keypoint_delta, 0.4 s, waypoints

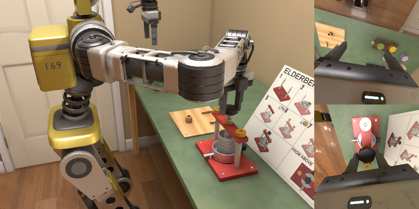R 211 426 774, 0 100 0, 89 0 45, 47. L -37 323 1229, 0 100 0, -28 0 96, 110. Base. Camera 1417, -1 46 89, 100 3 0

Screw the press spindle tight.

R500500500499501538501500462 L500500500 B500500500
